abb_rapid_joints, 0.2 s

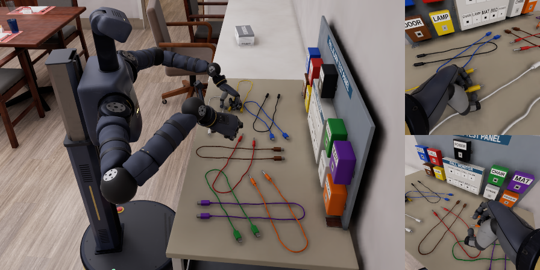R joints 74 86 -54 131 -91 62 -118, 441 -249 224, 3 50 -86, 100 -7 0, 14, tips 17 26 107, 18 67 108, 6 43 75, -10 40 67, -21 39 59. L joints 53 64 -65 93 103 -43 2, 544 255 -3, -17 -47 -87, -94 35 0, 14, tips 18 -26 107, 17 -67 108, 6 -43 74, -10 -40 66, -21 -39 60. Torso joints 594. Base. Camera 271 -1287 941, 7 82 -57, 99 -11 -4
T_ROB_R: MoveAbsJ [74.3,86.1,-53.8,131.0,-90.6,61.9,-117.6], vmax, fine, tool0;
T_ROB_R: g_MoveTo 14.3;
T_ROB_R: Set_thumb [17.5,26.1,106.6];
T_ROB_R: Set_index [17.6,67.4,107.8];
T_ROB_R: Set_middle [6.1,43.4,74.5];
T_ROB_R: Set_ring [-9.9,40.0,66.6];
T_ROB_R: Set_little [-21.3,39.0,59.2];
T_ROB_L: MoveAbsJ [53.1,64.3,-64.8,93.3,103.2,-43.3,2.3], vmax, fine, tool0;
T_ROB_L: g_MoveTo 14.2;
T_ROB_L: Set_thumb [17.5,-26.2,106.7];
T_ROB_L: Set_index [17.3,-67.5,108.0];
T_ROB_L: Set_middle [6.2,-43.4,74.4];
T_ROB_L: Set_ring [-9.7,-40.1,66.4];
T_ROB_L: Set_little [-21.5,-38.9,60.0];
Set_torso [593.8];
Set_base [0.0,0.0,0.0];

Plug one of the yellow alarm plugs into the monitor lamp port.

T_ROB_R: MoveAbsJ [74.4,86.0,-53.8,130.9,-90.7,61.9,-117.6], vmax, fine, tool0;
T_ROB_R: g_MoveTo 14.5;
T_ROB_R: Set_thumb [17.5,25.9,106.7];
T_ROB_R: Set_index [17.6,67.5,107.9];
T_ROB_R: Set_middle [6.1,43.5,74.7];
T_ROB_R: Set_ring [-9.9,40.1,66.8];
T_ROB_R: Set_little [-21.1,39.0,59.0];
T_ROB_L: MoveAbsJ [53.0,64.3,-64.8,93.2,103.3,-43.2,2.1], vmax, fine, tool0;
T_ROB_L: g_MoveTo 13.8;
T_ROB_L: Set_thumb [16.5,-27.1,106.7];
T_ROB_L: Set_index [17.0,-67.6,107.3];
T_ROB_L: Set_middle [6.2,-43.5,74.8];
T_ROB_L: Set_ring [-9.7,-40.1,66.5];
T_ROB_L: Set_little [-21.2,-38.4,59.5];
